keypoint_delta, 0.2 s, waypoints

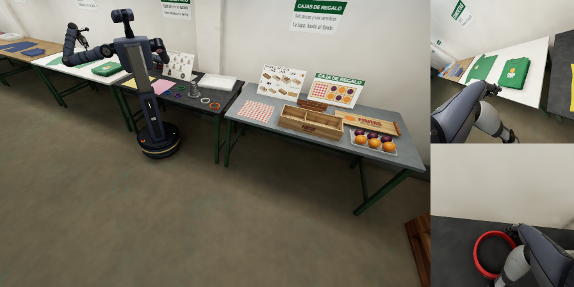R -744 965 2500, -18 94 28, 77 -4 64, 96, tips 15 -20 119, 21 113 120, 4 113 121, -12 114 118, -28 111 98. L -1278 565 1950, 0 100 0, 37 0 -93, 96, tips 15 12 123, 21 -106 124, 4 -106 125, -13 -107 122, -28 -104 102. Base. Camera 1777, 0 70 72, 100 0 0

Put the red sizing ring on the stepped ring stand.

R501494501498499498498501498t500512505i500489505m500488504r500488504l501490507 L500500501 B501500499
